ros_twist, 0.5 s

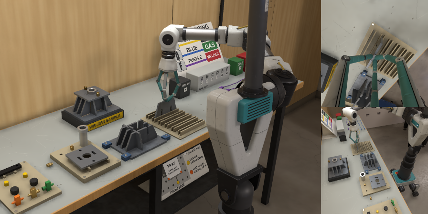R 596 -190 89, 0 0 -100, -100 -9 0, 2, tips 0 -12 198, 5 3 197, -4 3 197. Base. Camera -667 916 868, 69 -58 -44, -64 -77 2

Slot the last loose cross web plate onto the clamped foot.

twist: {linear: {x: -0.028, y: 0.059, z: 0.148}, angular: {x: -0.01, y: 0.01, z: 0.44}}
gripper: {position: 0.022}
thumb: {thumb_x: 0.000, thumb_y: 0.000, thumb_z: 0.000}
index: {index_x: 0.002, index_y: -0.001, index_z: 0.000}
middle: {middle_x: -0.002, middle_y: 0.000, middle_z: 0.000}
cmd_vel: {linear: {x: 0.000, y: 0.000}, angular: {z: 0.000}}
